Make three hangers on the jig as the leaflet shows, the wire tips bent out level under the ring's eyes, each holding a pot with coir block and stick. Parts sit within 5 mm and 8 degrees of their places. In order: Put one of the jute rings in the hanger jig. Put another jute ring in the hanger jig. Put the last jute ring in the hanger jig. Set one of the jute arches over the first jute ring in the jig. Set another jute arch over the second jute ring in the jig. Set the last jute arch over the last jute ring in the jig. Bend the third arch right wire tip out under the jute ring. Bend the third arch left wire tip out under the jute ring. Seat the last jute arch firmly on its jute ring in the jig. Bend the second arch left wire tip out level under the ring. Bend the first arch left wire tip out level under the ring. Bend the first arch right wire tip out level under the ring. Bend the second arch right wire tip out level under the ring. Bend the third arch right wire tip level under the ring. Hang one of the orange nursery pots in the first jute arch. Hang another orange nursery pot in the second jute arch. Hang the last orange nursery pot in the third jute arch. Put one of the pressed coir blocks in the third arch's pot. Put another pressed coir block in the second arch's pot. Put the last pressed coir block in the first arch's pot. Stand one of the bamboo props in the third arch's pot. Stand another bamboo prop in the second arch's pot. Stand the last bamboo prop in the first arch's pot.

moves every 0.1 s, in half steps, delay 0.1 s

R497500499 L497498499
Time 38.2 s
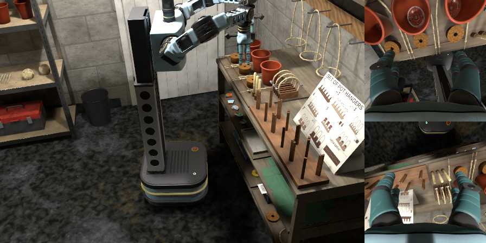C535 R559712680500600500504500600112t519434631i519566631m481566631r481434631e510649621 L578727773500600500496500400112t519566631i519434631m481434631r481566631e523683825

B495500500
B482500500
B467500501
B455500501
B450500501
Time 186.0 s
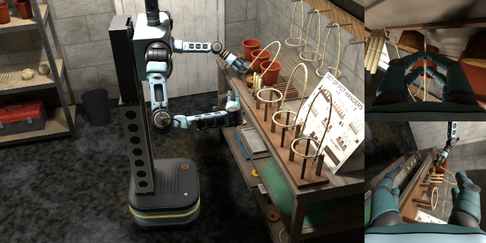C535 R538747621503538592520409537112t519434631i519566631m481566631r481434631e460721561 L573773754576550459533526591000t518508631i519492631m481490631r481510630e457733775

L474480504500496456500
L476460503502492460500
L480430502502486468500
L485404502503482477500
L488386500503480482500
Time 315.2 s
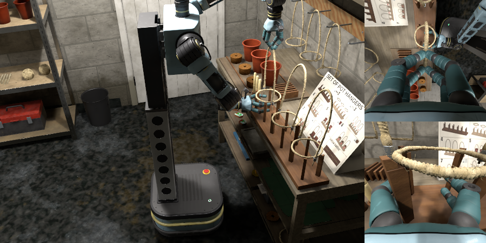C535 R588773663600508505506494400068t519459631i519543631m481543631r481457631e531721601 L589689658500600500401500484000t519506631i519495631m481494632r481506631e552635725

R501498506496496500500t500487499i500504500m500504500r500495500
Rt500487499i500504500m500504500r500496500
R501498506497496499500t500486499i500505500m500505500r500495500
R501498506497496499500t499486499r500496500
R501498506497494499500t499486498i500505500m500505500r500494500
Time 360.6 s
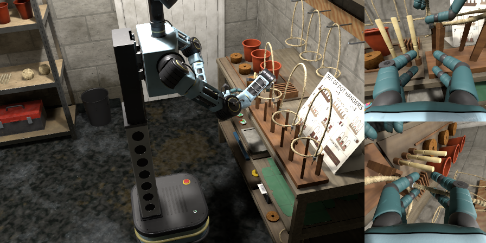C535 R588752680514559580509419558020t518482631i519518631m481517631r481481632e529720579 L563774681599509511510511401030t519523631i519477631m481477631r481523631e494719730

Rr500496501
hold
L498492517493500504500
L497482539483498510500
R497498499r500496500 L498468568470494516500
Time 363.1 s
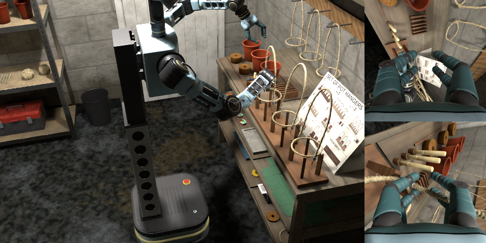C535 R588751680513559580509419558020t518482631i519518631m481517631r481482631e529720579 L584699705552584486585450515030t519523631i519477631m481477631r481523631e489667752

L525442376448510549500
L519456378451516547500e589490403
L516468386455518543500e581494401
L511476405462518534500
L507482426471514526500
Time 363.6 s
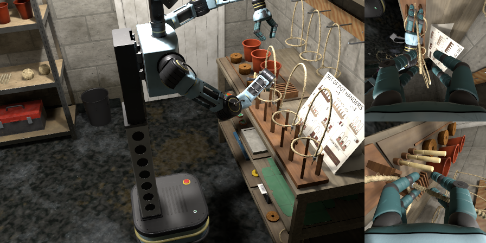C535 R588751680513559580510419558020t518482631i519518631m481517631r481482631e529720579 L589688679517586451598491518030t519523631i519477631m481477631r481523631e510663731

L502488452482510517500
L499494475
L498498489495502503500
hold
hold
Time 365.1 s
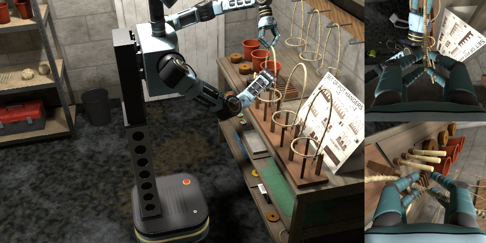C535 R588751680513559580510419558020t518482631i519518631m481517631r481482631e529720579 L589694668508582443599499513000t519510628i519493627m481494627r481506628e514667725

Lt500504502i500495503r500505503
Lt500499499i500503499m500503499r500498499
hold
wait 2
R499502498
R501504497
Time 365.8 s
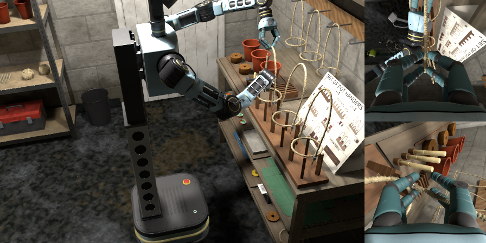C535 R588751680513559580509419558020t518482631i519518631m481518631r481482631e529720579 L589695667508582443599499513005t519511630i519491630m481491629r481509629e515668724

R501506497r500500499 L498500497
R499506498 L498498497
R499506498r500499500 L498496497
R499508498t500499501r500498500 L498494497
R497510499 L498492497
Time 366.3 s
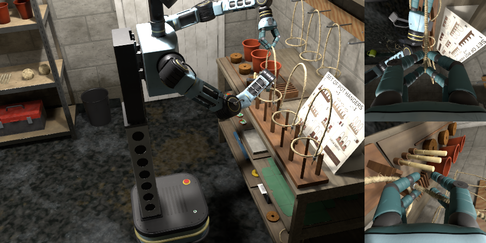C535 R588752680513559580510419558018t518483630i519518631m481518631r481484630e529720579 L589694667508582443599499513004t519511630i519491630m481492629r481509629e515668724

R497510499r500497501 L496490498
R497510499t500497501r500496501 L496490498t500497500i500504499m500504499r500495499
R497512499t500496501 L499492498t500497499r500496499
Rr500495502 L499494498m500503499r500496499
Rt500495501 Lt500497499i500504499m500504499r500496499
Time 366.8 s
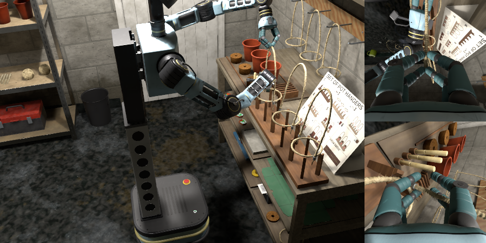C535 R588752680513559580510419558017t518485631i519518631m481518631r481484630e529720580 L589693667508582443599499513002t519511630i519493629m481494629r481507629e515667724

Rt500494501r500494502
Rr500493502 Lr500496499
Rt500493502 Lt500497499
Rt501492502r500492503 Lm500505498r500495498
R499508498r500491503
R499506498t500492502
R497502499t500491501r500491502 Li500504498
R499498498t500492501r500491502
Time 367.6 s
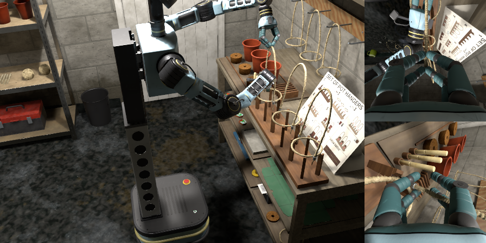C535 R588752680513559580510419558020t519482631i519518631m481518631r481483631e529720580 L589693667508582443599499513000t519509630i519494629m481494630r481507629e515667724

R498496497r500491502 Lt500499499i500502499m500502499r500497499
R498496497 L497498499t500501500i500499500m500499500r500499500
Lt500502500i500498500m500498500r500502500
R498498497t500499500r500495501 L497498499t500504500i500496500m500496500r500504500
Rr500496500 L499500498t500504500i500496500m500496500r500505500
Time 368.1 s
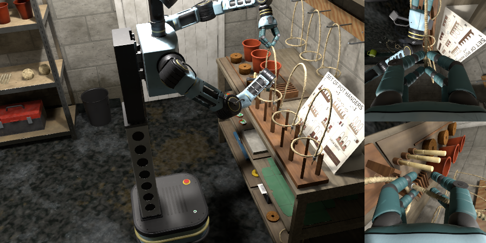C535 R588751680513559580509419558025t519477632i519518631m481518631r481479632e529720580 L589693667508582443599499513004t519512630i519492629m481492630r481508630e515667724

Rt500502500r500497500 L498506497t500502500i500495500m500496500r500505500
Rt500503500r500498500 L499512494t500502501i500495501m500495501r500505501
Rt500504500 L499516494t500502501i500495501m500495501r500504501
Rt500503499r500499500 L499518494r500503501
Rt500502499 L497518495r500502501
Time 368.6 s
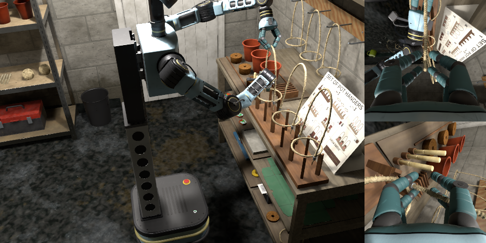C535 R588751680513559580509419558021t519481632i519518631m481518631r481479632e529720579 L589695666508582443599499513014t519515630i519485630m481485631r481515631e515668724

L498514497t500501501
Rr500499500 Lr500501500
Rr500501500 Lr500501500
Li500499501
Lt500494499i500503500m500504500r500495500
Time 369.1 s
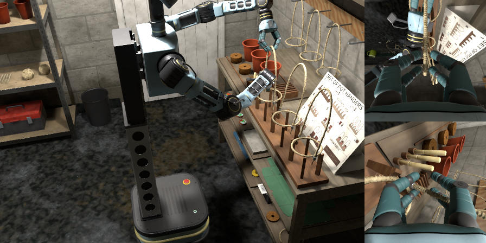C535 R588751680513559580510419558020t519482631i519518631m481518631r481480631e529720579 L590697666508582443599499513016t519516631i519484630m481484631r481516631e515669724

Rr500501500 Li500504500r500495500
Rr500501500 Lt500495500i500505500m500504500r500495500
Rr500501500 Lt500496500i500504500m500504500r500495500
Lt500496500i500504500m500504500r500495500
Lt500495500i500504500m500504500r500495500
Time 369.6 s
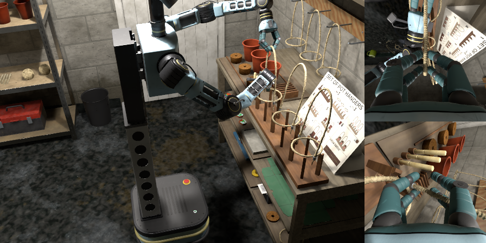C535 R588751680513559580510419558020t519482631i519518631m481518631r481481631e529720579 L590697666508582443599499513004t519509631i519489631m481489631r481510631e515669724

Lt500495500i500504500m500504500r500495500
Lt500499500i500501500m500501500r500498500
Lt500491495i500516492m500516492r500484492
Lt500481488i500530481m500530481r500471480
Lt500476483i500537471m500537471r500464470
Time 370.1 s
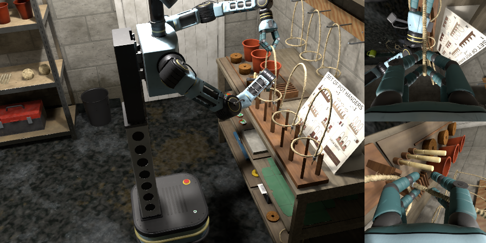C535 R588751680513559580510419558020t519482631i519518631m481518631r481482631e529720579 L590697666508582443599499513000t519505630i519493630m481493630r481505631e515669724

Lt500478485i500533475m500533474r500467473
Rr500499500
Lm500529477
Rt499498501r500498500 Lt499482489i500531477m500527480r500472478
Lt499487493i500525484m500520487r500478486
Rr500497500
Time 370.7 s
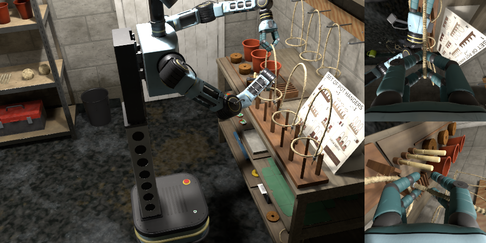C535 R588751680513559580510419558019t518483631i519518631m481518631r481483631e529720579 L590697666508582443599499513000t519502628i519494630m481498628r481501628e515669724

Rt500498501r500497501 Li500526483r500477485
Lt499491496i500519489m500514492r500481488
Lt499492496i500518490m500513493r500482489
hold
Lt500491496
Rt501500500
Rr500497501
L496496498t500490495i500520489m500515492r500481489
Lt499487493i500524485m500519489r500477485
Lt499488494i500522487m500517490r500478487
Rt500500499 L495496499t499491496i500518490m500513493r500482490
hold
Rt500500499
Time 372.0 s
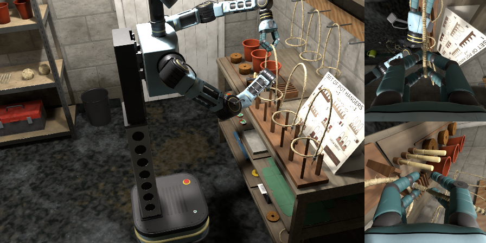C535 R588751680514559580509419558020t519482631i519518631m481518631r481483631e529720579 L589697666508582443599499513000t519503629i519493631m481497628r481505631e515669724

Rr500496501 Lt500489494i500520488m500515491r500480488
Rt499500500 Lt500485492i500526484m500521487r500475484
R497498499 Lt500483490i500529480m500524484r500472480
R497496499t500500501 Lt500484491i500528482m500522485r500473482
R497492499r500495501 Lt500490495i500520489m500514492r500481489
R497492499 L497498499502500499500t499491496i500518490m500513493r500482490
L497498499
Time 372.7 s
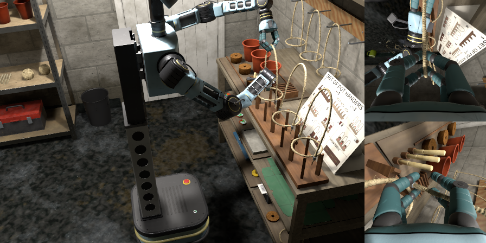C535 R588750680514559580509419558020t519482631i519518631m481518631r481481631e529720579 L589697666508582443599499513000t519503629i519493631m481497628r481505631e515669724

R497496499 L497498499503500501500
Rr500499501 L497498499503500501500e504490491
L497498499503500501500r500481489
Rr500501500
hold
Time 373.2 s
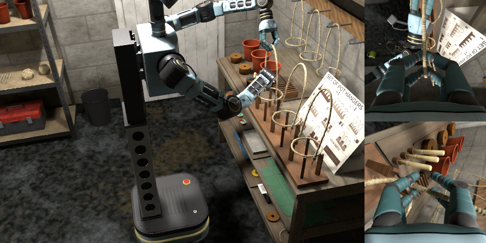C535 R588750680513559580509419558020t519482631i519518631m481518631r481479632e529720579 L589697666508583445599499513000t519503629i519493631m481497629r481505631e515667724

Rr500502500
Rr500502499
hold
hold
R496500500 L496498500
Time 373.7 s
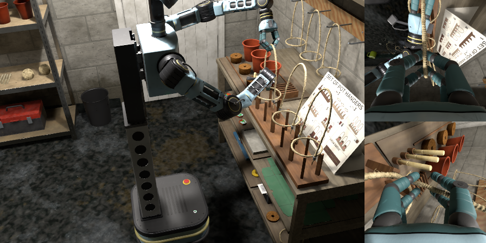C535 R588750680513559580510419558020t519482631i519518631m481518631r481482631e529720579 L589696666508583445599499513000t519503629i519493631m481497629r481505631e515667724

R496502500 L494498501
R496504500 Lt500488494i500523487m500518490r500477486
R496506500 Lt500490495i500519490m500514493r500481489
R497508502 L496496500
R497508502
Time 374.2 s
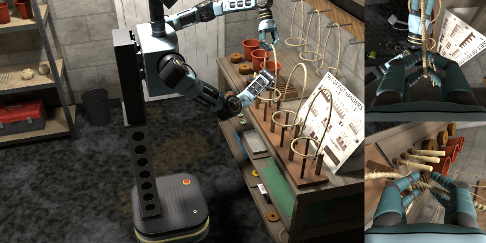C535 R588751680513559580510419558019t519483631i519518631m481518631r481482631e529720579 L589697666508583445599499513000t519503629i519493631m481497629r481505631e515667724

R498510501 L497494499
R497510499r500499501 Lt500489495i500521488m500516491r500479488
R496512500t500498500 L497492499t500487493i500525485m500520488r500476485
R496512500 Lt500485491i500527482m500523484r500473481
R497514502t499496500r500496501 Lt500485490i500527481m500526482r500470478
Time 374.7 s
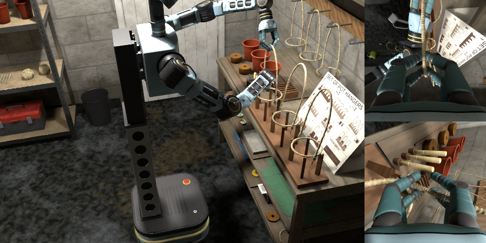C535 R588752681513559580509419558017t519485630i519518631m481518631r481485630e529720580 L589697666508583445599499513000t519501628i519495630m481498629r481504631e515667724

R497516502 L497490499t500482488i500532476m500528478r500467474
Rt500494501r500494502 Lt500480486i500535472m500531475r500465470
L496488498
Rt500493502r500493502 Lt499480486i500536470r500464470
R496512500t500492502r500492502
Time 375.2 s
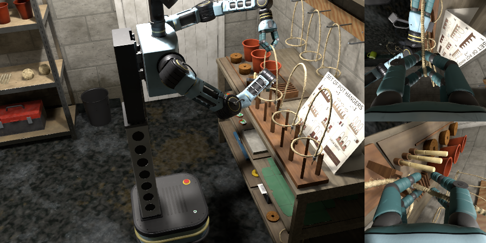C535 R588752681513559579510420559017t518485630i519518631m481518631r481486630e529720580 L589697666508583445599499513000t519501628i519493631m481498629r481504631e515667724

Rr500491502 Li500537470
Rt501492502
R496514500r500490502 L497486499499502498500m500532474
R496516500t501492502r500490503 L497484499
R496518500 L499484498499504498500
R496520500t500493502r500489503 L500482500498506501500r500463469
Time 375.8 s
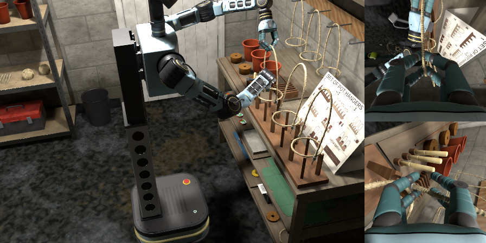C535 R588752681514560579510420559020t519482631i519518631m481518631r481485630e529720580 L589697666508584446599499512000t519501628i519492631m481498629r481504631e515667724

R496522500r500488503 L500480500498506501500
R496524500 L499478498497506499500
R494526501t499494501r500487503 L501476497497506499500
R494528501r500486503 L501476497497506499500
L501474497497506499500
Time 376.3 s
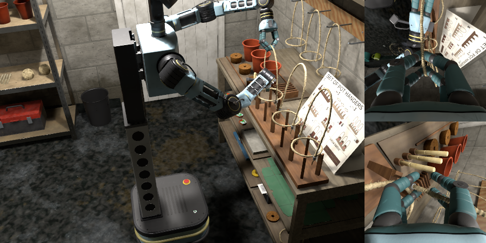C535 R588752681514560579510420559019t519482632i519518631m481518631r481485630e529720580 L589696666504584446600500508000t518501628i519492632m481498629r481504631e516667721

Rr500484504 L498474497
hold
Rt500492501r500482504
Rr500481504
hold
Rt500491501r500480504
R494522501r500479504 L498478497
R494518501r500478504 L499482498
R494512501t500490501r500477504e498504501 L497486499
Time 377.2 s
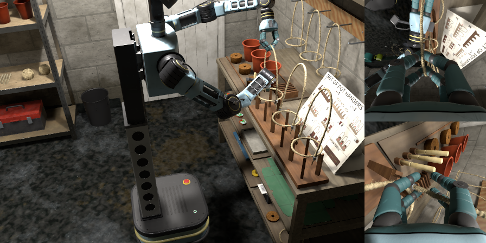C535 R588752681514561578510420560019t518483631i519518631m481518631r481486630e529720580 L589696666503584446600500506000t518501628i519492632m481498629r481504631e516667720

R496508500r500477504 L497490499
R495504499 L496494498
R496500498t500495501r500479504 L496496498
R498498497
R497496495t501500500 L496496498
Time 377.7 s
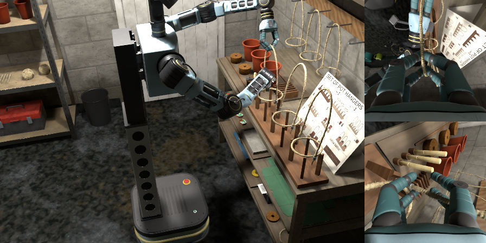C535 R588752681514560579509420559026t518476632i519518631m481518631r481480632e529719580 L589697666504583445600500506000t518501628i519492632m481498629r481505631e516668721

R497492495t500505499r500484502 L496496498
R497492495t500507499r500486501
Rr500490500 Lt500482488i500536473m500529477r500465472
Rr500494500 Lt500486493i500529481m500523485r500471480
Rr500497500
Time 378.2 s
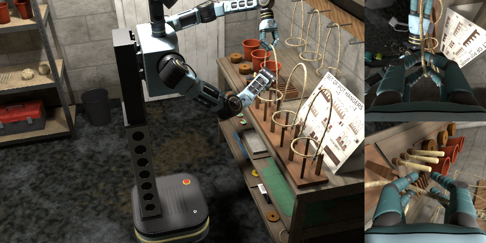C535 R588750681514559580509419558021t519481631i519518631m481518631r481471634e529719579 L589696666504583445600499506000t518501628i519492632m481498629r481506632e516668721

Rr500500499
R499500498r500502499
R499500498r500503499 Lt500486492
R499498498r500504499 L496498498502500499500
R499496498r500505499 L496498498503502501500
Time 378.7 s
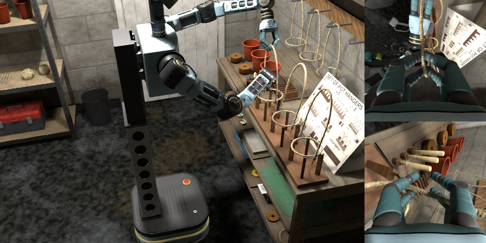C535 R588750680513559580509419558020t519481631i519518631m481518631r481475632e529719579 L589696666504583445600499506000t518501629i519492632m481498629r481507632e516668721

Rr500506499 L496498498504504500500
R498496497r500505499 L497498495505506501500
Rr500504499 L497498495507506500500
L497498495507506500500
R497498499 L497500495
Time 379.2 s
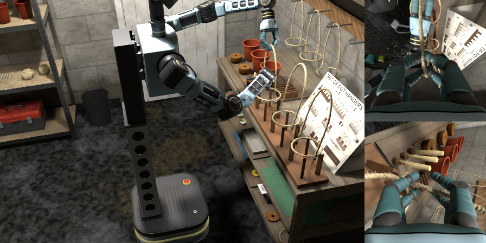C535 R588750680513559580510419558020t519481631i519518631m481518631r481481631e529719579 L589696666502585447600500503000t518501629i519492632m481498629r481507632e517667719

Rr500501500 L496500498503502501500
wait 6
L496500498
hold
hold
L499500498
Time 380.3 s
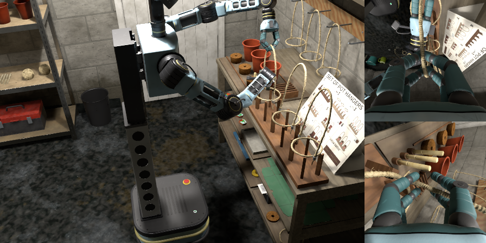C535 R588749680513558580510419558020t519481631i519518631m481518631r481482631e529719579 L589697665501586449600500501000t518501629i519492632m481498629r481507632e517666717

L501500497
L502502496
L501504495
L501504497
L497506499
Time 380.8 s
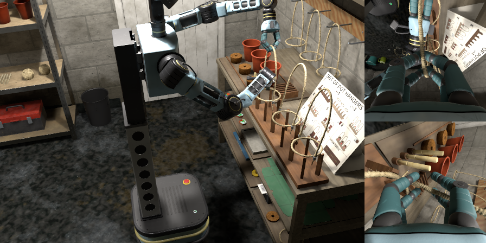C535 R588749680513558580510419558020t519481631i519518631m481518631r481482631e529719579 L590697664501586449600500501000t518501629i519492632m481498629r481507632e518666716

hold
L496506500
Lt500488494i500526484m500520488r500473483
Lt500486491i500530480m500523484r500469479
Lt500483489i500533477m500526481r500466475
